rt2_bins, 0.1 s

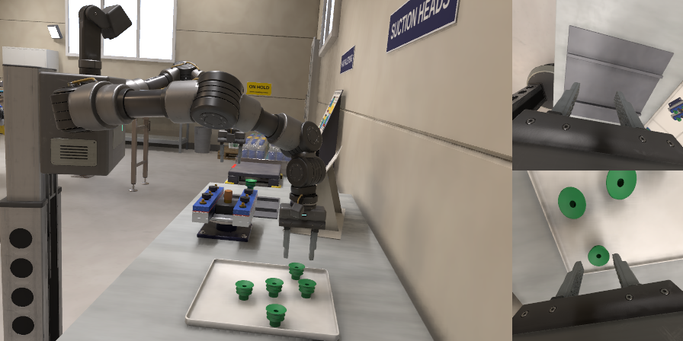R 623 -398 64, 0 0 -100, -98 20 0, 52. L 528 390 166, 0 0 -100, 97 -25 0, 61. Base. Camera 328 -1397 450, 17 97 -18, 98 -16 7

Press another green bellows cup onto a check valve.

0 128 128 128 128 128 128 135 128 128 128 128 128 128 114 128 128 128
